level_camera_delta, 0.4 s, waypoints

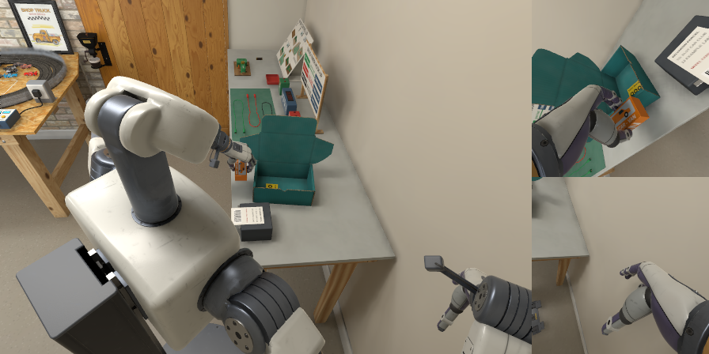R 416 588 245, 0 100 0, 67 0 74, 96, tips 15 -12 123, 23 106 124, 6 106 125, -10 40 66, -21 39 60. L -53 780 825, -2 97 26, -100 0 -6, 39, tips 15 -18 125, 23 -72 126, 7 -72 125, -10 -43 56, -22 -42 51. Base. Camera 915, 4 71 71, 100 -5 0

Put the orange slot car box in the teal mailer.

R501501500500500500500t500500500i500500500m500500500r500500500l500500500 L650503512500508500485t502468491i499516496m499517494r500500500l501501501 B500500500
